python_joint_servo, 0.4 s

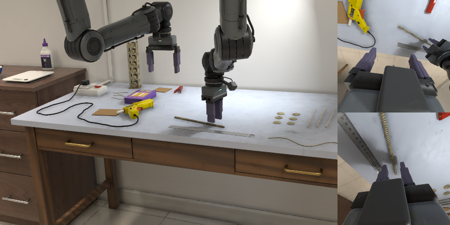R joints 13 -2 -24 64 -15 -76 -35, 449 -73 35, 0 0 -100, 96 -28 0, 36. L joints 7 -1 -19 99 4 -106 15, 447 120 209, 0 0 -100, 0 -100 0, 94. Torso joints 590. Base. Camera -1006 -524 534, 88 38 -30, 39 -92 -5
right.servo_j([0.228, -0.031, -0.422, 1.112, -0.269, -1.329, -0.604])
right.gripper.move(0.036)
left.servo_j([0.116, -0.018, -0.325, 1.730, 0.072, -1.847, 0.256])
left.gripper.move(0.094)
torso.move(0.590)
base.move(0.000, 0.000, 0.000)

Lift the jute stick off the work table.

right.servo_j([0.230, -0.028, -0.432, 1.082, -0.266, -1.285, -0.608])
